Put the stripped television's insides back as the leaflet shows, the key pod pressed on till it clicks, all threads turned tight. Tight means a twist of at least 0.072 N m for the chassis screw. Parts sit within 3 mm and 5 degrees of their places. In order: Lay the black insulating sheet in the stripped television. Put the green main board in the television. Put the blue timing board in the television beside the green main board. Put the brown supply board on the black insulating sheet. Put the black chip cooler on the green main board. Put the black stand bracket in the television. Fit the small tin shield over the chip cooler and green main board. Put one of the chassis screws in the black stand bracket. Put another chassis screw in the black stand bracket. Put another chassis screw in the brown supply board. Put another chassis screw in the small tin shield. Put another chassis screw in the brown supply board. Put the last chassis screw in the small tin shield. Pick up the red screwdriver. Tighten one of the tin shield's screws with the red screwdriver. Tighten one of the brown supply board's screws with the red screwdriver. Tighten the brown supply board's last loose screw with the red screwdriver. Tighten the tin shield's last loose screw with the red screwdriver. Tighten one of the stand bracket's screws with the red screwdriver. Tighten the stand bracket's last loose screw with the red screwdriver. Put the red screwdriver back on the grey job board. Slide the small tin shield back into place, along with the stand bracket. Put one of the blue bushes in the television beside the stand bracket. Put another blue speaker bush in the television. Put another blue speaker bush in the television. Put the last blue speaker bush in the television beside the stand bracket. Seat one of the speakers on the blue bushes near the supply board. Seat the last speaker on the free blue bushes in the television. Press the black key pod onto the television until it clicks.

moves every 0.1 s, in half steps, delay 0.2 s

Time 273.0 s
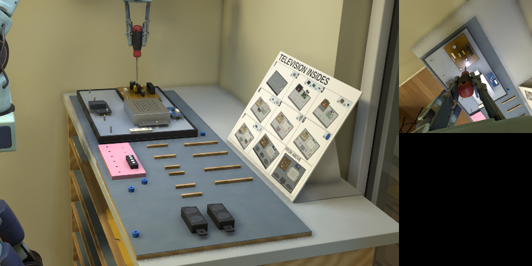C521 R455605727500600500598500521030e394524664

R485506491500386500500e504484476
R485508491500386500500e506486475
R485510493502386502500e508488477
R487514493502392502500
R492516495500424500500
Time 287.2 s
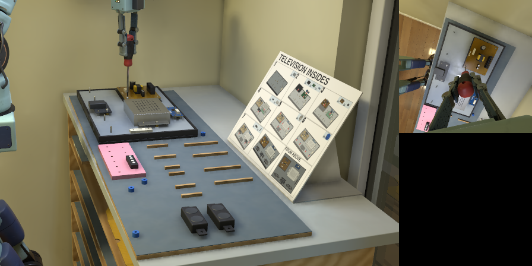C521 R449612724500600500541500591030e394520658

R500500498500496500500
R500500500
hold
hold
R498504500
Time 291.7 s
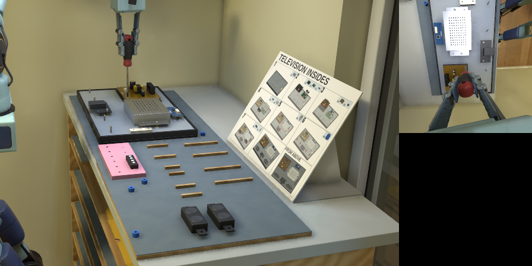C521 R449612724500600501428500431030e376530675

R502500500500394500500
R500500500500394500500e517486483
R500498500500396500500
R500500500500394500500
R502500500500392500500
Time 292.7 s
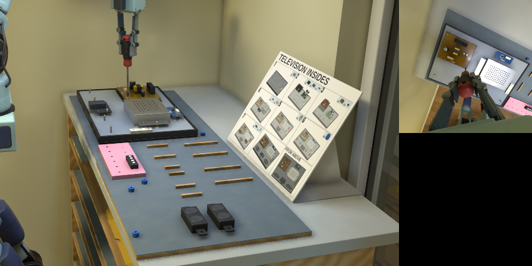C521 R449612724501600500593499464030e386523665

R500500502502394500500
R500500500502394500500
R500498500500394500500
R500500500500394500500e513496489
R498500500500394500500
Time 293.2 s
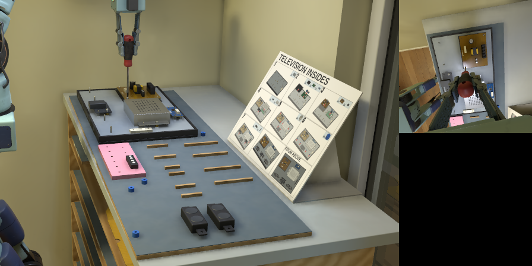C521 R449612724500600500580500560030e392521661

R498500500500402500500
R500500500502440500500
R500498500502478500500
R500498500500496500500
R500500500
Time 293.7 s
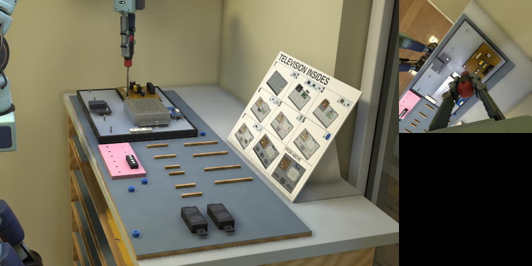C521 R449612724500600501524499597030e394520658

hold
R500504498
R500506498
R500508500
R500506500500508500500
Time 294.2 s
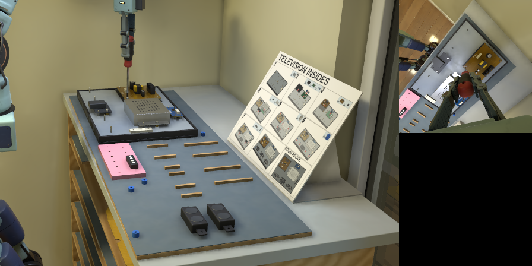C521 R449613724500600501524499597030e394520658

R500506500500548500500
R500506500498592500500e481506517
R500506500498612500500
R500506500498616500500
R500506500500616500500
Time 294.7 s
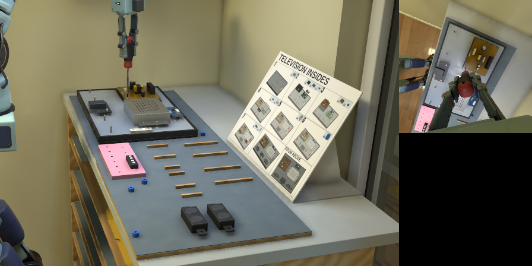C521 R449613724500600501572499569030e392521661

R500506500498616500500e477510522
R500506502498616500500
R500506502498616500500
R500506500500616498500
R500506500500616498500e475512522
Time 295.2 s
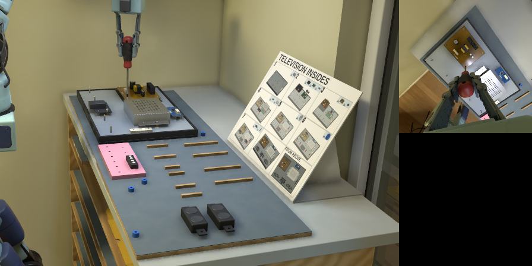C521 R449613724500600500595500467030e387523665

R502506500498618500500
R500506500498618500500
R500506500498618498500e473516522
R500506500498616498500
R500506500498616498500
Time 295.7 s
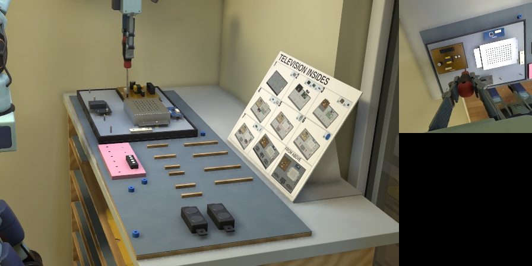C521 R449613724499600501503501400030e381526671

R500506500498618498500e474522526
R500506498498616500500
R498506500498618500500
R498506500498616498500e474526528
R498506500498618498500
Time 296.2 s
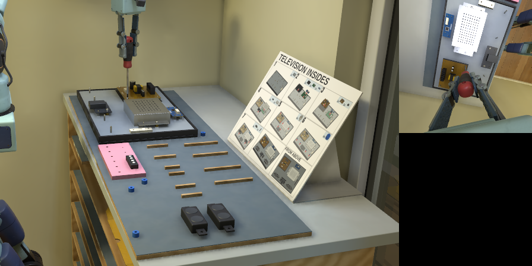C521 R449613724499600501419500442030e376531676

R498506500498616500500
R500506500498606500500e484530525
R500506502498568500500
R498506502498526500500
hold
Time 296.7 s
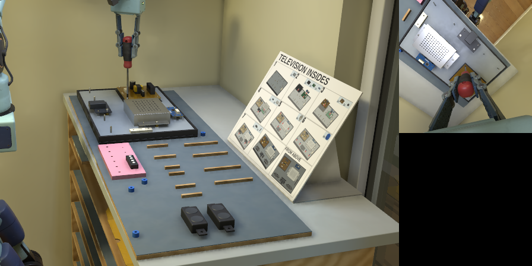C521 R449614724500600501405499531030e372537682

hold
R500498500498488500500
R500490500498474500500
R500488500500456500500
R500494498500438500500
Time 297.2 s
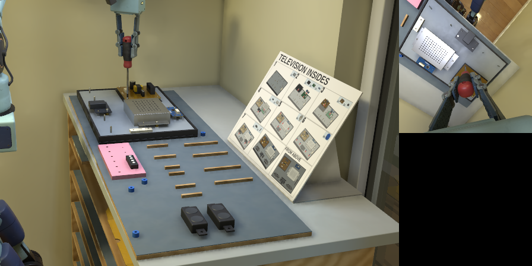C521 R449613724500600500403500524030e372537681

R500500500500418500500e511484485
R500500500500402500500
R500498500500394500500
R502498498502396500500e517480481
R502500500502394502500
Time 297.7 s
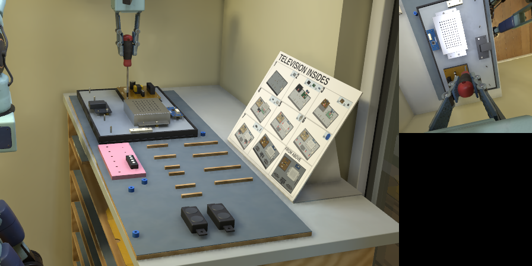C521 R448612724500600500415500448030e375531676

R500500500500394500500
R500500500500394500500
R500500500500394500500e517484483
R500500500500394500500
R500500500500396500500
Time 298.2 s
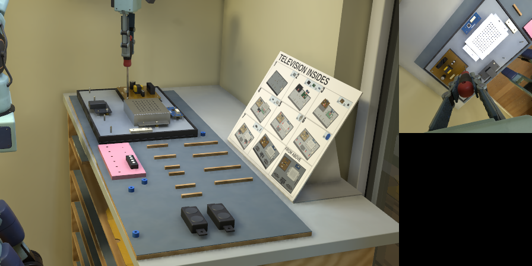C521 R449612724500600500500500400030e380527671

R500498500502396500500e517490483
R500500502502396500500
R500500502500394500500
R502500500500394500500
R500500500500394500500
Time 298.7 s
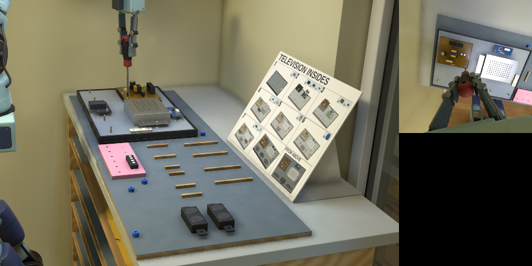C521 R449612724500600500584500446030e385523666

R498498500500394500500e513492487
R498500500500394500500
R500500500500394500500
R502500500500394500500
R500498500502394500500e513496487
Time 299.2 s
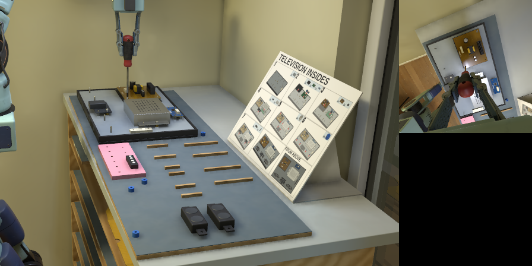C521 R449612724500600500590500543030e390521662

R498500500502396500500
R498500498500402500500
R500500500500438500500
R500498500500480500500
R500498500
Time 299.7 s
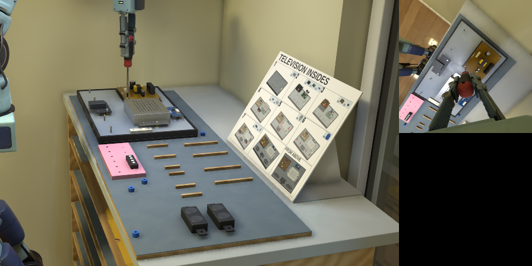C521 R449612724500600501525499597030e394520658

R500500500500500500500
hold
hold
R500504500
R500506500
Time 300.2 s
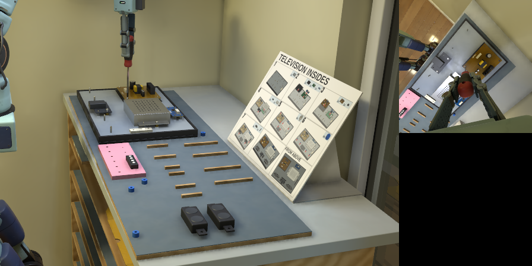C521 R449612724500600501524499597030e394520658

R500508500
R498506500500506500500
R500506500500548500500
R500506500500592500500
R500506500500612500500e479506520
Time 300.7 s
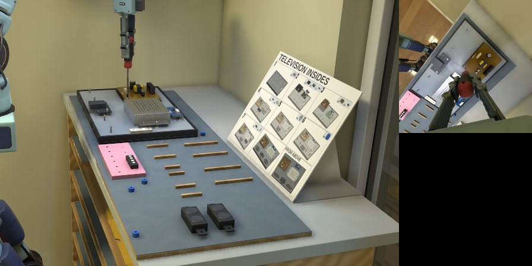C521 R449613724500600501539499592030e394521659

R500506502498616500500
R500506502498616500500
R500506500500618500500
R500506500500616500500e477508520
R500506500500616500500
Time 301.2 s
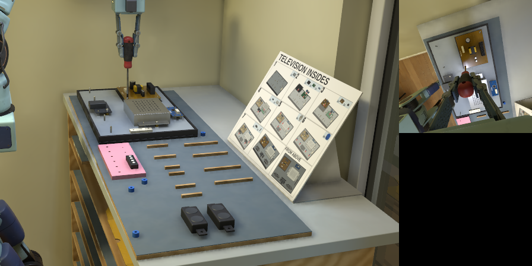C521 R449613724500600501600500510030e389522663

R500506502498616500500
R500506500498616500500
R500506500498618500500e476514524
R500506500498618498500
R500506500498616498500
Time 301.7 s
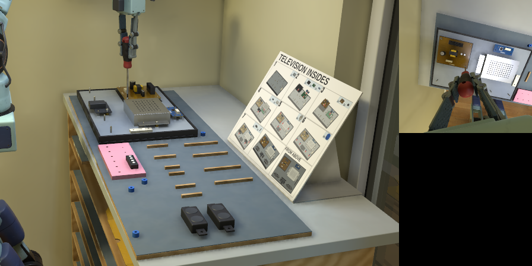C521 R449614724499600501555501416030e384525669

R500506498498618498500e476518524
R500506498498618500500
R500506500498616498500
R498506500498616498500e474524526
R498506500498616498500
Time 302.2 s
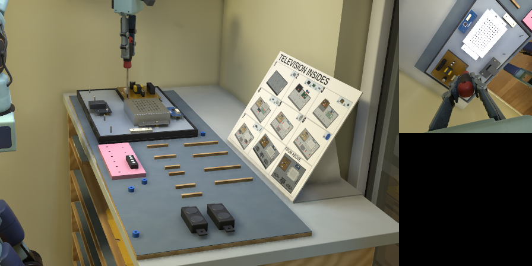C521 R449614724499600501451500413030e378529674

R500506500498616500500
R500506500498616500500e480528527
R498506500498618500500
R498506500498608500500
R498506500498566500500
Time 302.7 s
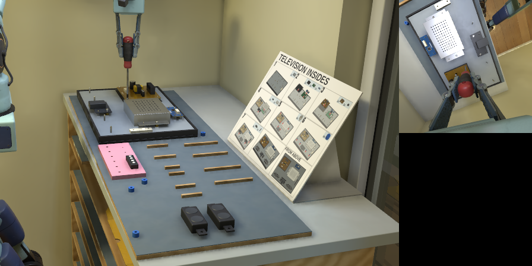C521 R449614724500600502400499505030e373535680

R500506500498522500500
R498506502498504500500
hold
R500506500
R500504500498498500500
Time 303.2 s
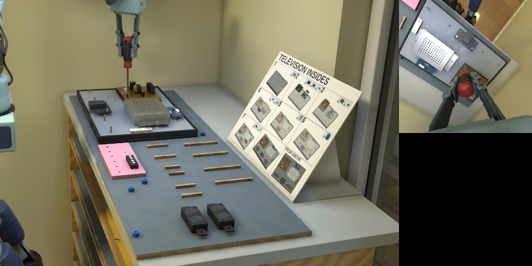C521 R448614724500600501406500533030e371537682

R500498500498488500500
R500490500500476500500e500496498
R500488498500458500500
R498494498500438500500
R500500500500416500500
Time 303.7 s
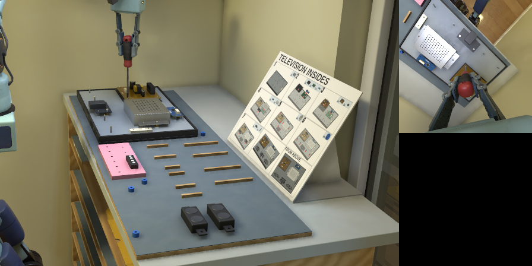C521 R448612724500600501401500515030e372536681

R502500500500400500500
R502498500500394500500e515480481
R500498500502392500500
R500500500502394500500
R500500500500392500500e519484481
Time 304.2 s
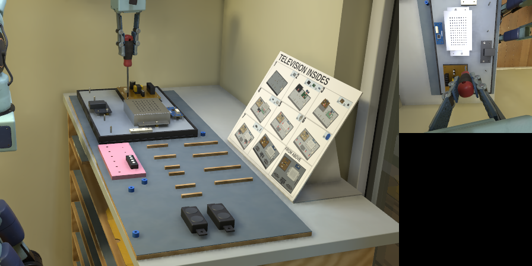C521 R449612724500600500428500431030e376530676

R500500500500394500500
R500500500500392500500
R500498500500392500500e519486483
R502500500500392500500
R500500502500392500500
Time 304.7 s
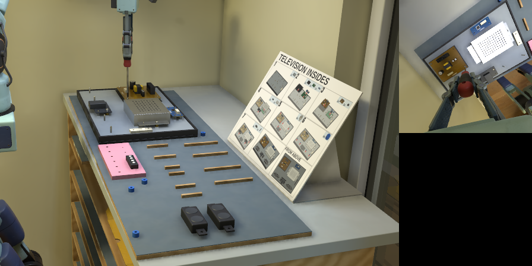C521 R449612724500600500522500403030e381526670

R500500500500392502500e519490483
R500498500502394502500
R500500502502400500500
R500500500500436498500
hold
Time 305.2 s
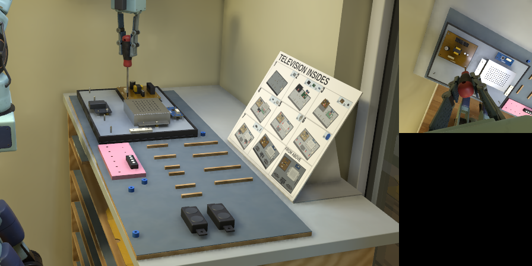C521 R449612724500600501594500467030e387523665

R500500500500498500500
hold
hold
R498504500
R498508500
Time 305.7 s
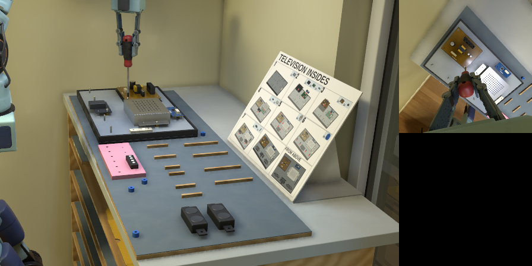C521 R449612724500600500597500476030e387522664

R500508500
R502506500500508500500
R500504500500548500500e487508513
R500504500500592498500
R500504500498612498500
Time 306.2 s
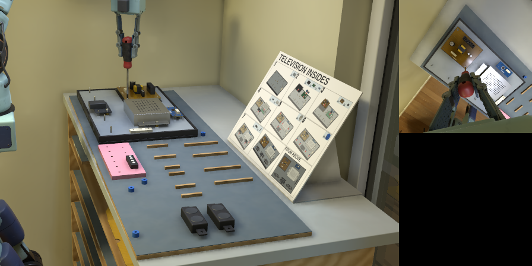C521 R449614724499600501592501461030e386523666

R500504500498616500500
R500504500500616500500e476516524
R500504500498616498500
R498504500498618498500
R500504498498618500500
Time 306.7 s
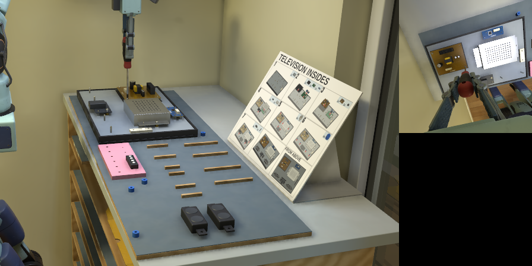C521 R449614724499600501510501400030e381527671

R500504498500618500500e478520526
R500504500498608500500
R498504500498570498500
hold
hold
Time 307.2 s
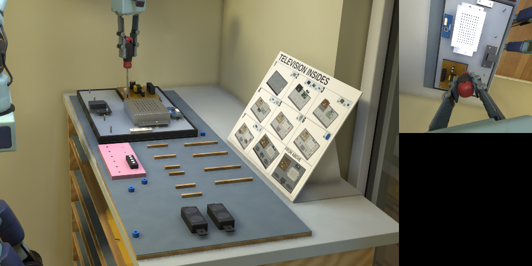C521 R448614724500600501424501435030e376531676

hold
R502492500498494500500
R502480498498480500500
R504474494500444500500
R503482492500408500500
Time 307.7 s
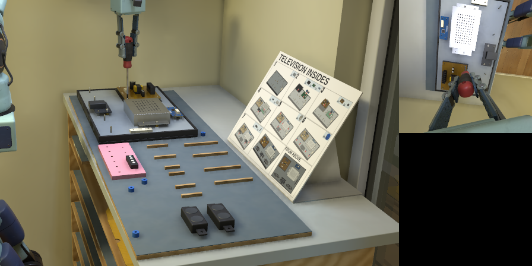C521 R449612724500600500429500430030e376530675

R507488491500394500500e521482478
R507490489500390502500e521484478
R507492487500390502500e520482476
R509494485500390500500e520482475
R509498485500390500500e520482475
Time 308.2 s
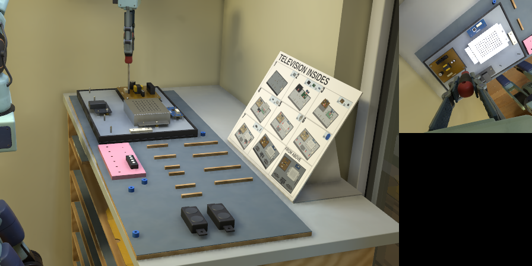C521 R451608720500600500528500404030e382525669

R509498485500390500500e520484475
R509498485500390500500e518486475
R509498485500388500500e518486475
R509500485500388500500e518488475
R509500485500390500500e518488477
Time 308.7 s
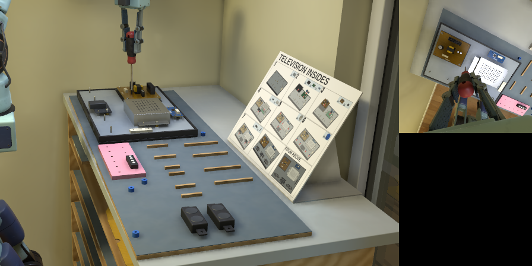C521 R453608717501600499595499468030e387520662

R509500485500390500500e518488477
R509500485502390502500e518490477
R509502485502390502500
R509502487502390500500
R509504487500388500500
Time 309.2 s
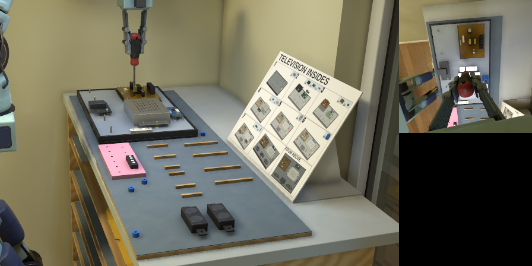C521 R456608713500600501575499566030e392518655

R507506487500394500500
R507510489502420500500
R504512494502450500500
R502508496500476500500
hold
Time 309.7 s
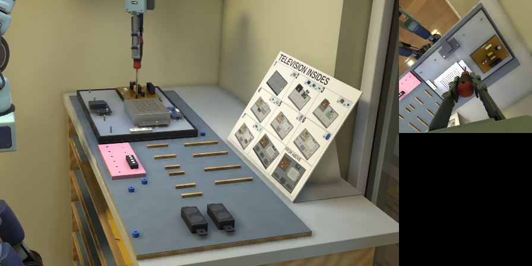C521 R458611710500600502502498600030e397516650

R500500500500500500500
hold
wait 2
R500500500500498500500
Re494500504
R500498500500500500500
